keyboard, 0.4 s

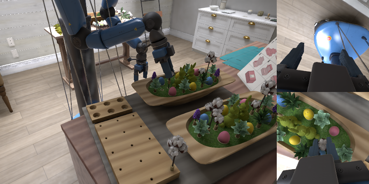R 143 385 705, 39 91 -17, -40 0 -91, 21. L 30 657 1114, 0 100 0, -59 0 -81, 94. Base. Camera 1339, 1 57 82, 100 -2 0

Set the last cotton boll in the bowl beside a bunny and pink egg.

R> f19 x2
